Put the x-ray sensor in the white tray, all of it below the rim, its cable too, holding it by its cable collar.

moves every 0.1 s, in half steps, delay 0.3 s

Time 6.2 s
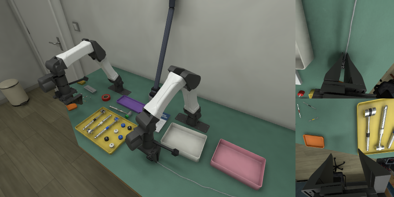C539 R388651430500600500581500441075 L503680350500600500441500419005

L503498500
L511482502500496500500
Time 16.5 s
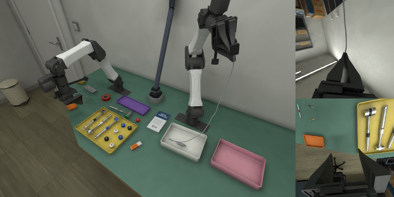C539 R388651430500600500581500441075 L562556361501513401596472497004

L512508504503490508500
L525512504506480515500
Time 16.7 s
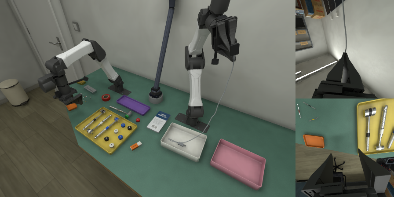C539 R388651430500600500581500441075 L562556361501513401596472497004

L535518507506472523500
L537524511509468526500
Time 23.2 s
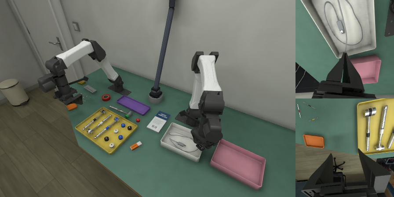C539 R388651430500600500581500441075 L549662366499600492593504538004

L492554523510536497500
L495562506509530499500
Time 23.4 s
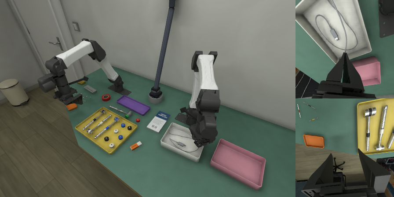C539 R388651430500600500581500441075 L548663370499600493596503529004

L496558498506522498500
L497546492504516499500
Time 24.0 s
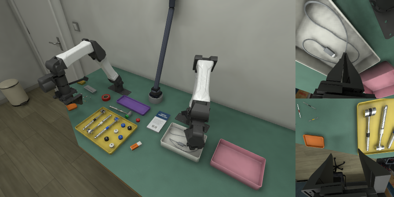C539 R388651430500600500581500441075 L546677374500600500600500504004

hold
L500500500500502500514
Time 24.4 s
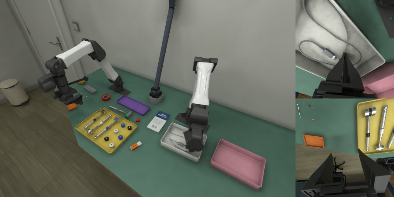C539 R388651430500600500581500441075 L546678373500600500600500503004

hold
L500498500
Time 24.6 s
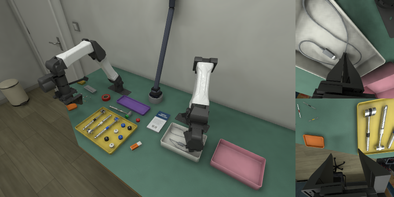C539 R388651430500600500581500441075 L546678373500600500600500503018

L500486500
L502470499
L499448496494500502500
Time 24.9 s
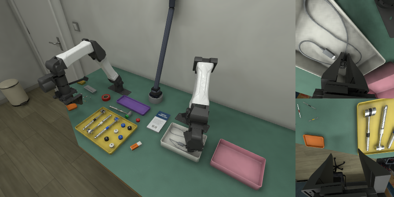C539 R388651430500600500581500441075 L546678373500600500600500503018

L498430494488502504500
L497414492483502504500
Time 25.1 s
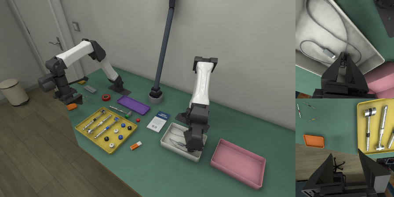C539 R388651430500600500581500441075 L546675373500600500600500503018

L495406489479502505500
L493400483477500506500
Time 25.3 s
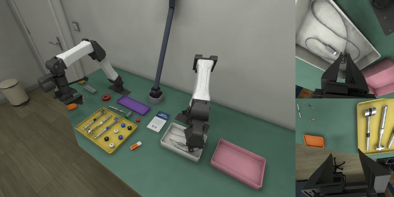C539 R388651430500600500581500441075 L546668372498600495600502502018

L492400479476500507500
L492412479479500505500
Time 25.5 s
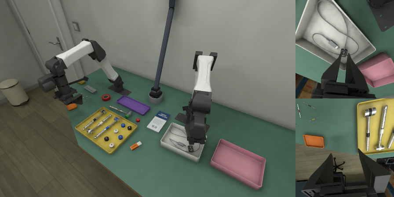C539 R388651430500600500581500441075 L546661371497599490600503502018

L494430482483502504500
L496458488490500503500
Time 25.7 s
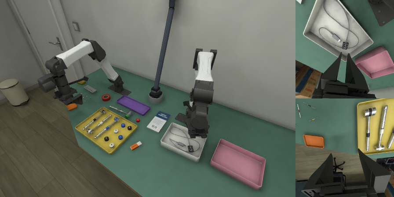C539 R388651430500600500581500441075 L545652369495598482600505501018

hold
hold
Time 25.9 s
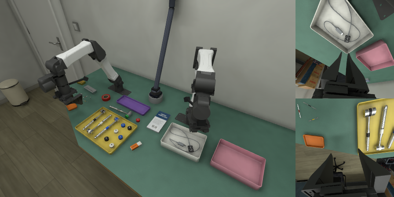C539 R388651430500600500581500441075 L544645367493597476600507501018

hold
hold
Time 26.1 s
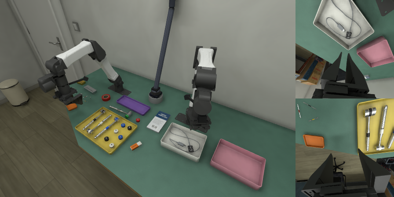C539 R388651430500600500581500441075 L544643366493596474600508500018

hold
hold
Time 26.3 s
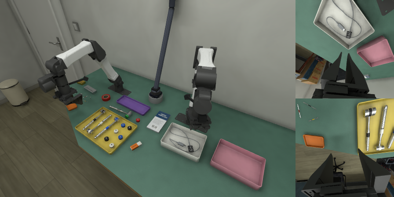C539 R388651430500600500581500441075 L544643366493596474600508500018

hold
hold
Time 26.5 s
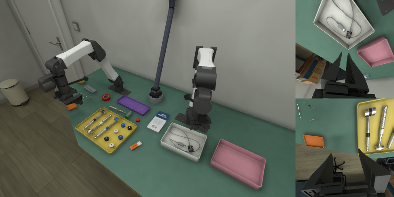C539 R388651430500600500581500441075 L544643366493596474600508500018

hold
hold
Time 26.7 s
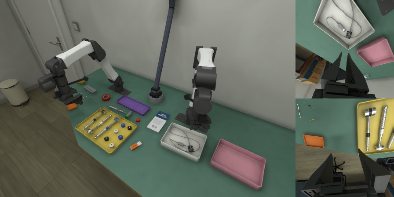C539 R388651430500600500581500441075 L544643366493596474600508500018

hold
hold
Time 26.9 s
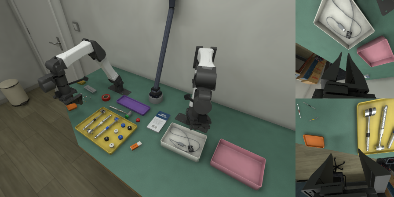C539 R388651430500600500581500441075 L544643366493596474600508500018

done
